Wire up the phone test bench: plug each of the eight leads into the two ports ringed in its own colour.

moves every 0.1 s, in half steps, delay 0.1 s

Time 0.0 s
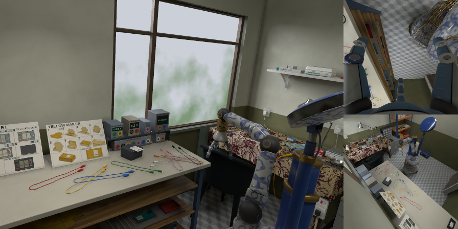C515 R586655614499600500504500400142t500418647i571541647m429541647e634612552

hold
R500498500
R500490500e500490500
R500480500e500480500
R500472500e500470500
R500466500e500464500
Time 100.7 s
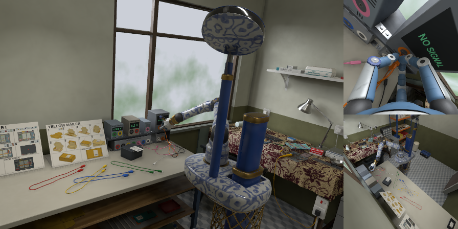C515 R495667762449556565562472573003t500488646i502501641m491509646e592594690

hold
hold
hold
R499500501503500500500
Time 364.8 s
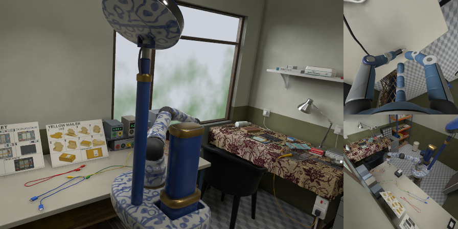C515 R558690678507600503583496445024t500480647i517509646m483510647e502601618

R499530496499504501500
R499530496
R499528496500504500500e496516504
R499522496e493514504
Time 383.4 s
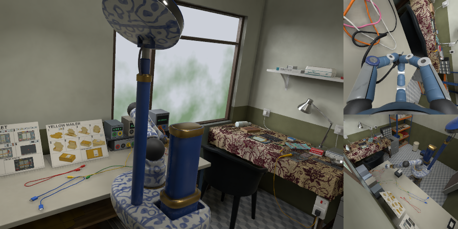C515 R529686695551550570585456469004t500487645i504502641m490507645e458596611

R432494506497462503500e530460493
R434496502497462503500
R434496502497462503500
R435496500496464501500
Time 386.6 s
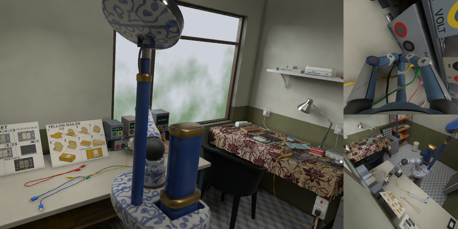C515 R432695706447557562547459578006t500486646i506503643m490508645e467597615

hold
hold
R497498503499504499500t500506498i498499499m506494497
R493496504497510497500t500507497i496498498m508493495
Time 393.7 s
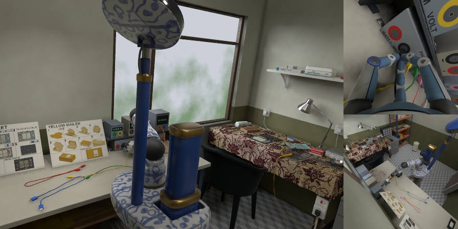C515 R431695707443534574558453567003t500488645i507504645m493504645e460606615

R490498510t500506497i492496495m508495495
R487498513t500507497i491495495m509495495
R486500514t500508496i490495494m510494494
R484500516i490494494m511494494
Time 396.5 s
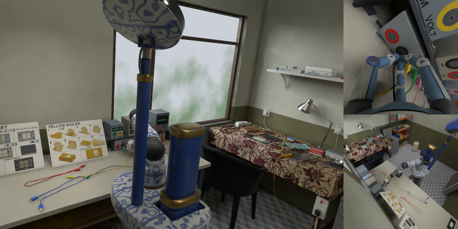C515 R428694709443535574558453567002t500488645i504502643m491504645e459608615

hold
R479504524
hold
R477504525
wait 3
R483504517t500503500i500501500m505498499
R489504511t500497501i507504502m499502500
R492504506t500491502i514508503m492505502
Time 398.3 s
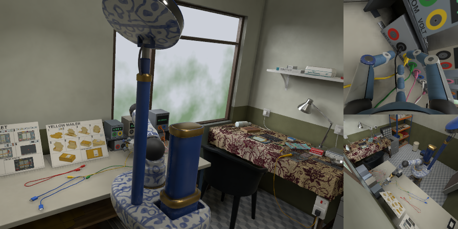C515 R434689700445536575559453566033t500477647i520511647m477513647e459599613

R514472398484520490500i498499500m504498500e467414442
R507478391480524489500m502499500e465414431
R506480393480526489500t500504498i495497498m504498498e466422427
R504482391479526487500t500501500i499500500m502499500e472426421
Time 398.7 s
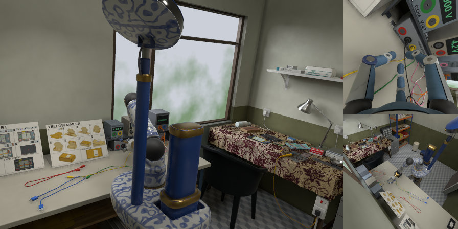C515 R437684678459548577566457562027t500480647i518510647m480511647e453581601

R501482394477526489500t500499500e472432415
R493484402477528492500t500498501i502501501
R484488414476528493500
R473492425475528492500
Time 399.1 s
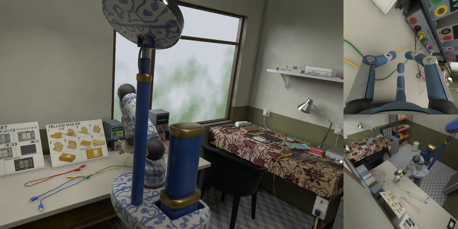C515 R437681656477562575574461555024t500480647i517510647m482511647e447567583

R466494435475530494500
R457496443473530496500
R452498449475530497500
R448496453475528500500
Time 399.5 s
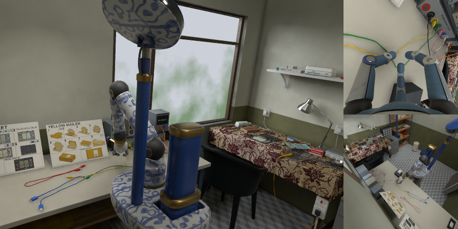C515 R431680643495576565583468545025t500480647i517510647m482510647e441561566

R445496453475528500500
R443496458476528501500e422564394
R439496462477528503500e440562424
R441500472476528504500e456556459
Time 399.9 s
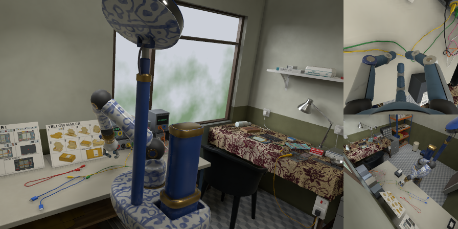C515 R420680632506587549592476532025t500480647i517510647m482510647e425570543

R434502482476528504500
R424504494475528506500
R415504506476528507500
R410506514476526510500
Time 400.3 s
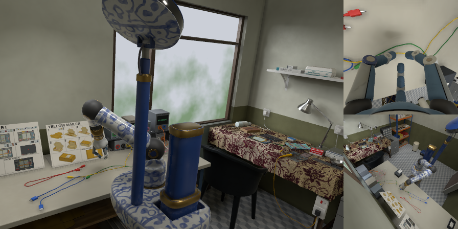C515 R407680629511594533597483518025t500480647i517510647m482510647e416582539

R404508520477526511500
R402510524477526514500
R408512524480526514500
R428520518483520511500
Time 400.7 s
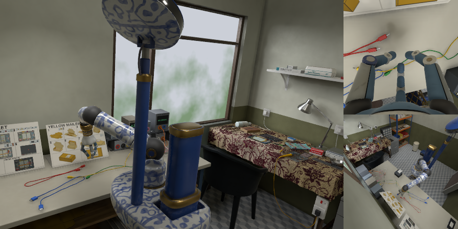C515 R384682632508599513600492498025t500480647i517510647m482510647e412593552

R451532513487514510500
R475536509
R490532504499502504500
R497518503
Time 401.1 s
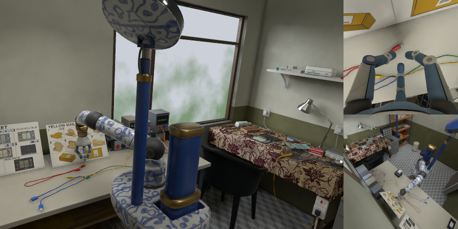C515 R375689634505600506599495490025t500480647i517510647m482510647e412603564

hold
R501500501
hold
hold
hold
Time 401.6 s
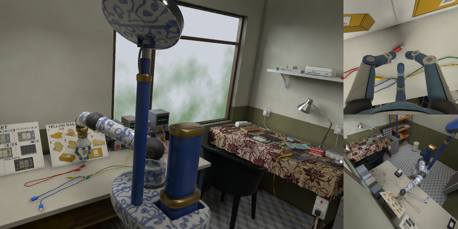C515 R374690635504600506599496490025t500480647i517510647m482510647e412604564

hold
hold
R499498501
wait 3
R500512500
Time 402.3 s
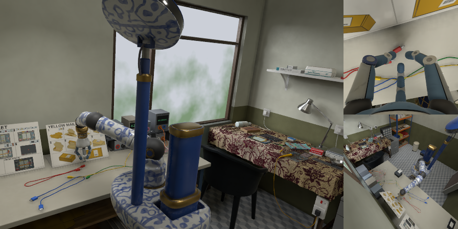C515 R374690635504600506599496490025t500480647i517510647m482510647e412604564

R497524500
R494530500
R494530500499498501500
R496528499
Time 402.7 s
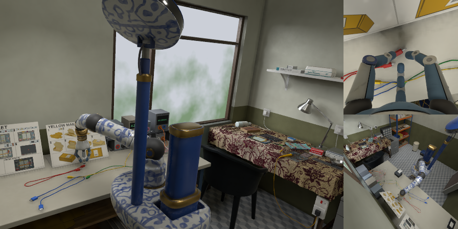C515 R373695635504600506599496490025t500480647i517510647m482510647e412606565

R497526500
R497520500
R499514501
R500512500
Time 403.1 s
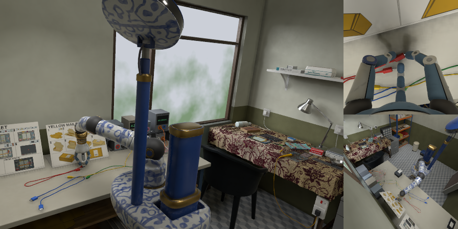C515 R373700635504600505600497491025t500480647i517510647m482510647e411610567

R501512499
hold
hold
R500502500
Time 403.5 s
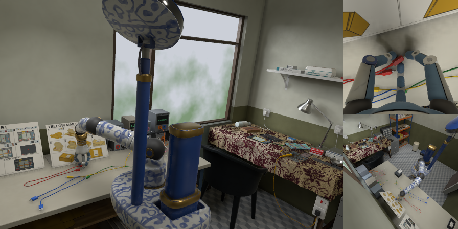C515 R373702635504600505600497491025t500480647i518510647m482510647e411611567

hold
hold
Rt500501500i498499499m501499500
Rt500504500i495497500m504497500
R500504500
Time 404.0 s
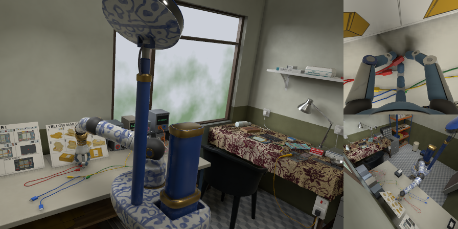C515 R373702635503600505600497491025t500480646i518510647m482511647e411611567

Rt500503499i496498498m504498498
Rt500506498i492496496m507496497
R503502500503500497500
R501500499513500490500
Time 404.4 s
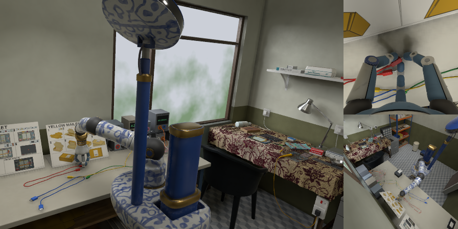C515 R372702635503600505600497491014t500485646i513507645m487508645e411611567

R499500496524500482500e482524451
R496500496530500479500i498498500m505497498
R497498494531500477500i500500501m505495498
R499498496531500477500
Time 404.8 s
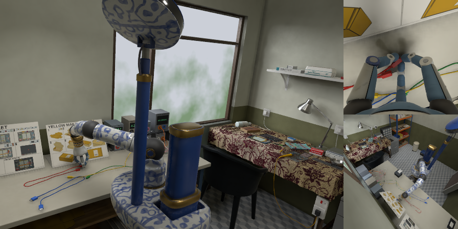C515 R372702634514597519599488489009t500486645i508505644m488508645e408615559

R497500494532498476500i501500500m503495498
R496500496534498477500t500502499i502501501m501496498
R496500496532500479500t500501500i503502502m500496499
R496500496531500477500m500497500
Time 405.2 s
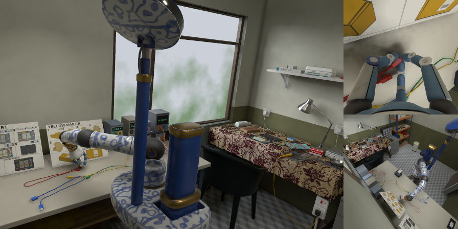C515 R372701634529587541596475486010t500486646i509505645m489508646e406624549

R497500494531500477500t500501500i501501500m500499500
R497502494531500477500t500501500
R497502494531500477500
R497504497531500477500i501500500m500499499
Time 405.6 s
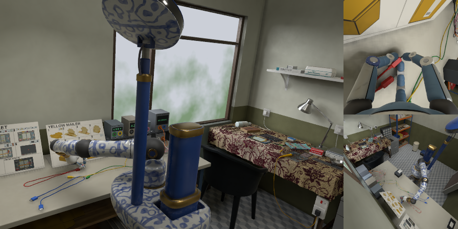C515 R372701633541569559591464478013t500485647i511507646m487508646e406636546

R497504497528500480500
R500504497518500487500
Rt500500499m499499500
hold
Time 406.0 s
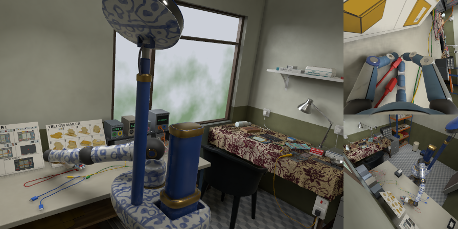C515 R371701633549552570586457471013t500485647i512507646m488509646e409646551

hold
Rt500503499i497499499m500496499
Rt500506498i494497497m504493497
R500500500t500507497i493496496m505492496
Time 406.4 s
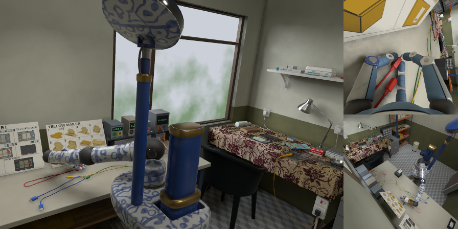C515 R372701633550550571585457470013t500485646i512507646m489509645e409646551

R500498500t500508496i492495495m507491495
Rt500512494i490494494m512488492
Rm512487491
Rt500512494
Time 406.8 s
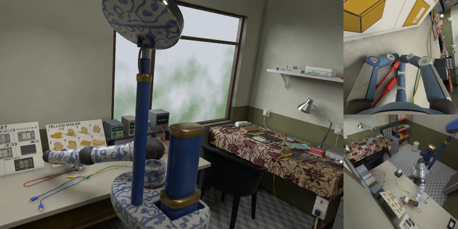C515 R372701633550550571585457470004t500487645i504502641m490508645e409646551

hold
R500496500i494497497m512487491
R500492500
R500486500
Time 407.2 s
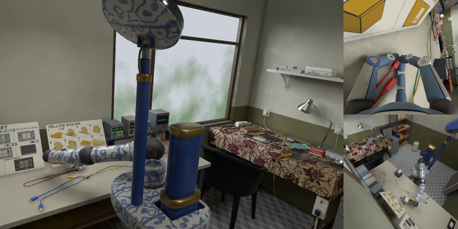C515 R372700633550550571585457470004t500487645i504502642m490508645e409646550

R501482501m511486491
R500478500
R500476500
R500476500
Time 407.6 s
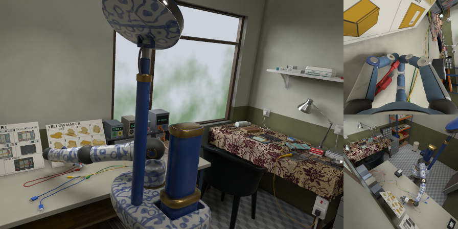C515 R372697633550550571585457470004t500487645i503502642m490507645e408644548

R500480500
Ri494498497m511485491
hold
hold
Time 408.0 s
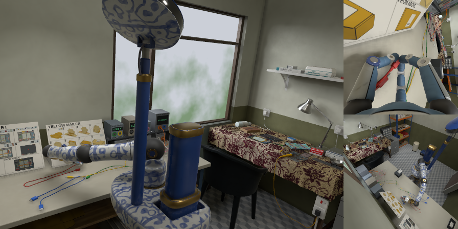C515 R371693633550550571585457470004t500487645i503502642m490507645e407641546

hold
R510492510500494500500
R520486520500486500500e494492441
R535478530499478501500t500513493i496498497m512485490e496484419
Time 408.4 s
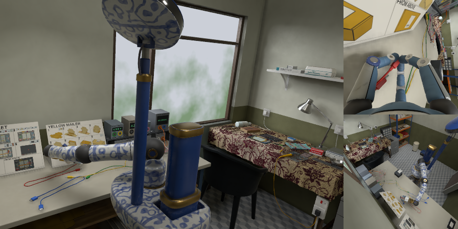C515 R373692635548550572586457473004t500487645i503502642m489506645e407641544

R547470541499472501500
R557466548499466501500
R562466551499464501500
R564472552499462501500i496499498
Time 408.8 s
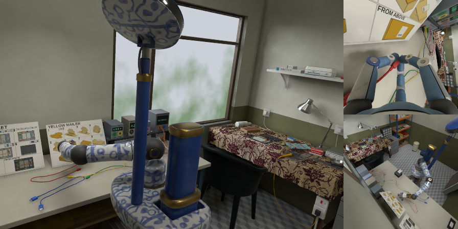C515 R382687644531552580590458493004t500487645i503502642m489506645e406635529

R562480554497462500500
R565486554499462499500
R565490554499464499500
R565496554497464500500t499514493i497499498
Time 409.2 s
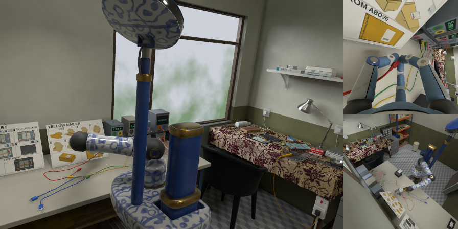C515 R395683655508553584589458519004t500487645i503502642m489506645e406618528

R562500554497464500500
R559502554497464500500e548402636
R558504555497462500500e561424640
R558510555496462501500t499513493i498499499m511485490e568448636
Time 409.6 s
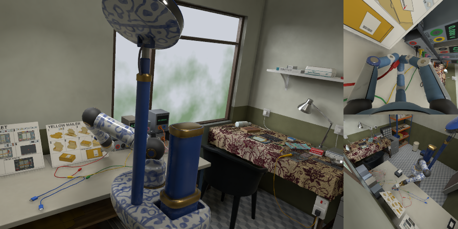C515 R408683667486554583580457542004t500487646i503502642m489506645e412595553

R558514555496462501500e569472629
R559522556496462501500e571492624
R559528556496462501500e571512616
R559530556494464500500e571526605
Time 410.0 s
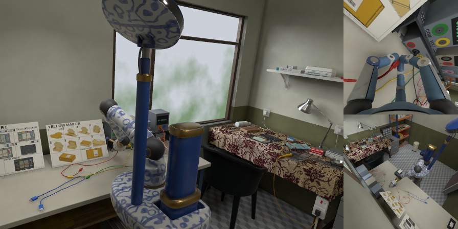C515 R419686679464555575566458562004t500487646i503502642m489506645e425588579

R554530556496466499500e567536592
R531526557497474500500e551538568
R504520555497484500500t499513493i499500500m512484490e533540547
R485514550499492499500
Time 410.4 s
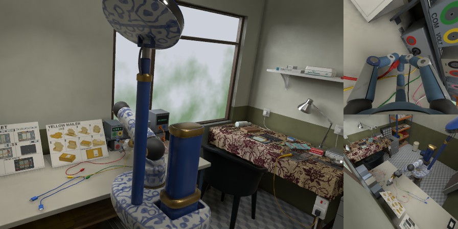C515 R427692690449557564551459576004t500487646i503502642m489506645e438595598

R475510545
R475506537
R477504528
R487502516501500501500
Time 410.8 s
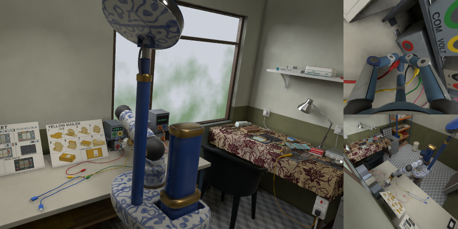C515 R423694698448558563549459577004t500487646i504503642m489506645e441601603

hold
hold
hold
Rt499513493m512485490
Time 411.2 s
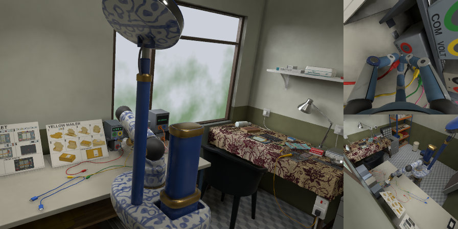C515 R421694700447557563549459577004t500487646i504503642m489506645e441602604

Rt499513493i499499500
Rt499513493
Rt499514493
Rt499514492i500500499
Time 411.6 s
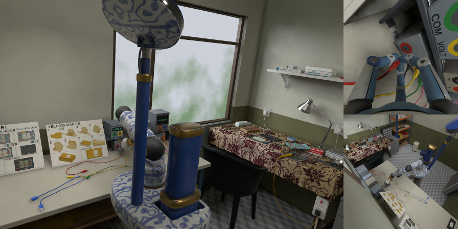C515 R421694700447557563549459577004t500487646i504502642m489506645e441602604

R497498503t499513492
R492498508499498499500t499513493
R486498511497496497500t499513493
R486496511t499511494i502501501m510487492
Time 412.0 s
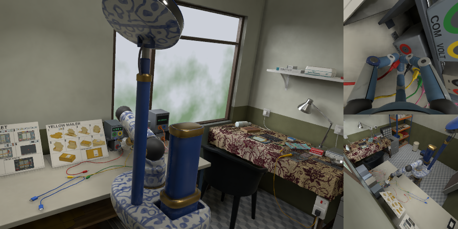C515 R420694702447558562548459578004t500487645i504503642m489506645e441603604

R490496507499498499500t499508496i503502503m508489494
R496498504t499509495m509489493
Rt499510495i496497497m510490493
Rt500506497i499499498m506494496
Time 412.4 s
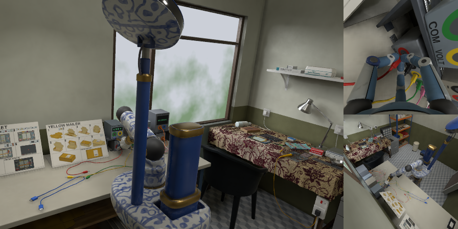C515 R418694703447559561546460579007t500487645i506504644m489506645e442603604

Ri502501500m505493496
Rt499507497i502501501m506491495
Rt500506497i500500501m506493496
Ri499499499
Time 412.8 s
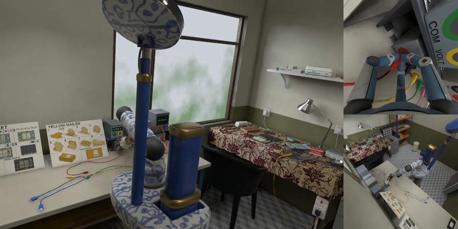C515 R418694703447559561546460579007t500487646i507504643m489507645e442603604

Ri499499499
hold
hold
hold
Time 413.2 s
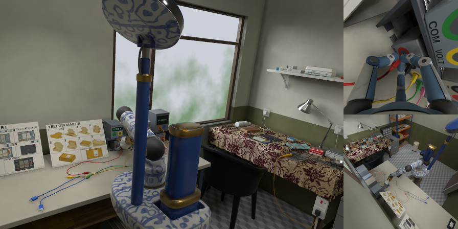C515 R418694703447559561546460579006t500487645i506503642m489507645e442603604

R497500503
R493500507499502499500
R493500510
R493500510
